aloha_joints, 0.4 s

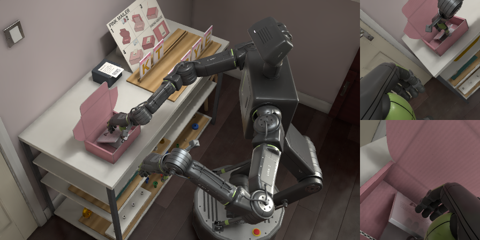R joints 73 -4 -85 53 27 -82 90, 643 12 835, 13 -7 -99, 88 -45 15, 40, tips 15 19 124, 21 74 126, 4 74 125, -13 75 122, -28 77 109. L joints 67 78 -40 100 102 -82 -18, 441 377 1060, 0 0 -100, -76 65 0, 39, tips 15 -20 124, 21 -74 125, 4 -74 126, -12 -75 122, -27 -77 109. Torso joints 381. Base. Camera 393 1152 2221, -2 -67 -75, -100 -1 4
[1.164, 1.359, -0.700, 1.754, 1.781, -1.436, -0.308, 0.41, 0.015, -0.020, 0.124, 0.021, -0.074, 0.125, 0.004, -0.074, 0.126, -0.012, -0.075, 0.122, -0.027, -0.077, 0.109, 1.269, -0.071, -1.478, 0.918, 0.464, -1.427, 1.566, 0.42, 0.015, 0.019, 0.124, 0.021, 0.074, 0.126, 0.004, 0.074, 0.125, -0.013, 0.075, 0.122, -0.028, 0.077, 0.109, 0.381, 0.000, 0.000, 0.000]

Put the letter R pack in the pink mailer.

[1.165, 1.359, -0.700, 1.753, 1.781, -1.437, -0.307, 0.41, 0.015, -0.019, 0.124, 0.021, -0.073, 0.125, 0.004, -0.074, 0.126, -0.012, -0.076, 0.122, -0.027, -0.077, 0.109, 1.296, -0.066, -1.471, 0.926, 0.511, -1.447, 1.549, 0.42, 0.015, 0.019, 0.124, 0.021, 0.074, 0.126, 0.004, 0.074, 0.125, -0.012, 0.075, 0.122, -0.028, 0.077, 0.109, 0.381, 0.000, 0.000, 0.000]
